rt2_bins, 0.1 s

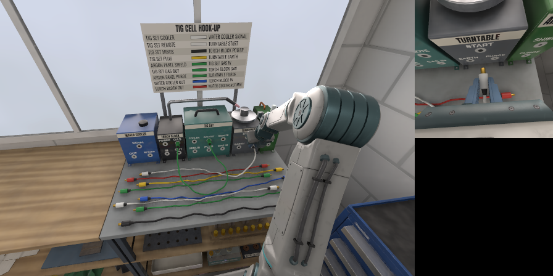R 613 -206 122, 50 -2 -87, -5 -100 0, 17. Base. Head -11 37. Camera 9 134 654, 79 -15 -60, -18 -98 0

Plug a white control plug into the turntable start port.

0 129 128 128 127 128 127 254 128 128 128 128 128
